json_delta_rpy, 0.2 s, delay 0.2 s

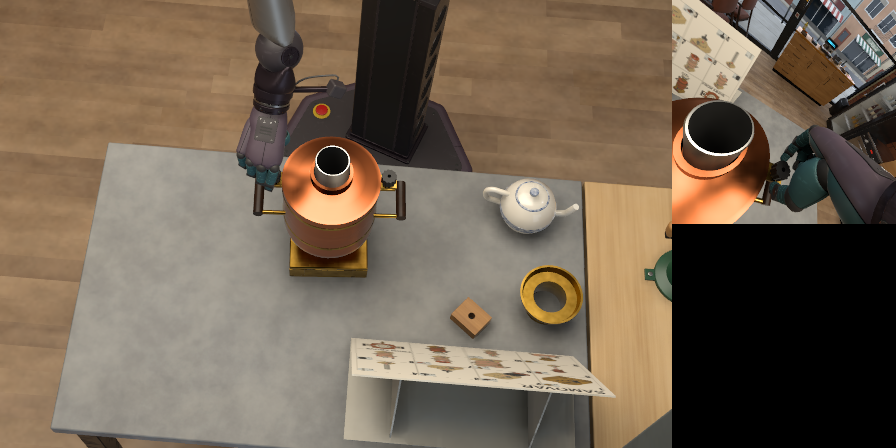R 529 4 1061, 0 -1 -100, 97 23 0, 19, tips 15 23 124, 15 70 126, 6 44 74, -10 40 66, -22 39 60. Base. Camera 1236 417 2571, -40 -16 -90, -44 90 3

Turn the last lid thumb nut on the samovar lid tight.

{"arm": {"position": {"x": 0.8, "y": 0.6, "z": 0.2}, "rotation": {"roll": 0.3, "pitch": 0.2, "yaw": -0.4}, "grip": 0.11, "thumb": {"thumb_x": 0.0, "thumb_y": 2.3, "thumb_z": 0.0}, "index": {"index_x": 0.1, "index_y": -3.8, "index_z": 0.1}}}
